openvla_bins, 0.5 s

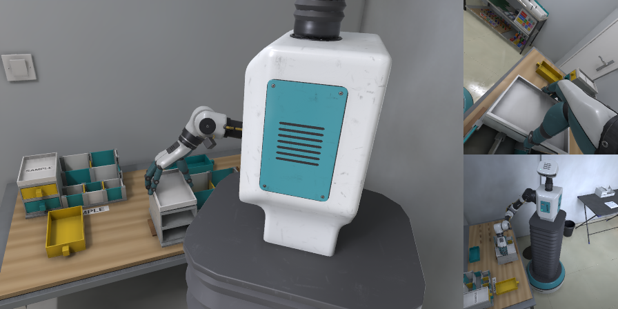R -180 96 1017, -6 90 43, -92 12 -38, 96, tips 15 -14 122, 21 105 124, 4 102 126, -13 103 122, -28 98 105. Base. Camera 692, 3 -89 -44

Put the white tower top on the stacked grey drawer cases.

128 128 129 128 128 128 234 128 128 128 128 128 128 128 128 128 128 128 128 128 128 128 128 128 128
